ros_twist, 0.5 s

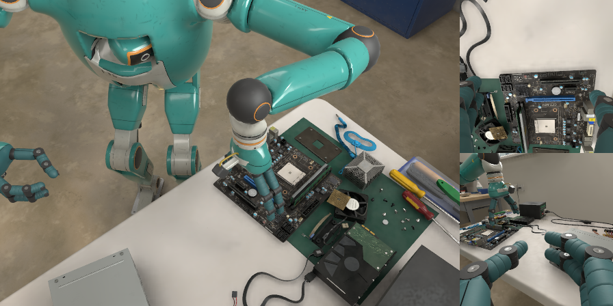R 528 -45 181, 23 97 -9, 97 -23 0, 20, tips 0 -19 146, 12 18 146, -12 18 147. L 470 338 119, 6 6 -100, -72 -69 -9, 126, tips 0 75 145, 12 -74 146, -12 -74 146. Camera 930 337 835, -61 -5 -79, -9 100 0

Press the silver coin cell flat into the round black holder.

finished: true
